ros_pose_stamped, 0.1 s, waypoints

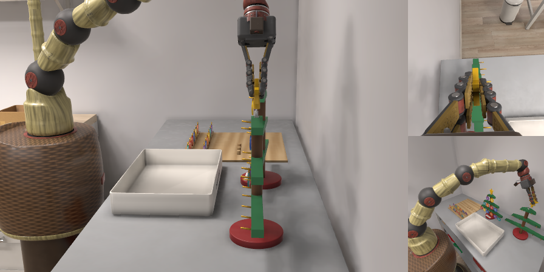R 669 -545 1230, -9 -50 -86, -98 18 0, 9. Base. Camera 472 -1615 1410, 6 96 -26, 100 -7 -3
pose: {position: {x: 0.6693, y: -0.5446, z: 1.2300}, orientation: {x: 0.618, y: -0.741, z: 0.169, w: 0.200}}
gripper: {position: 0.0093}
base: {forward: 0.0000, left: 0.0000, turn_left: 0.000}

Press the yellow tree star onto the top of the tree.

pose: {position: {x: 0.6723, y: -0.5286, z: 1.2253}, orientation: {x: 0.621, y: -0.739, z: 0.170, w: 0.198}}
gripper: {position: 0.0003}
base: {forward: -0.0002, left: -0.0003, turn_left: 0.000}
